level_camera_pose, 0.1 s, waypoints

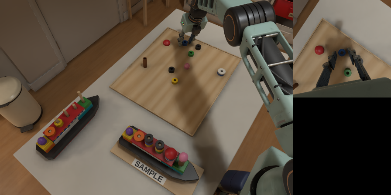R 177 733 822, -7 96 28, 97 0 26, 44. Base. Camera 767, -2 83 55, 100 2 0
R544683456493596528597500526044 B500500500

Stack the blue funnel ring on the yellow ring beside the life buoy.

R544683455493596528597500526014
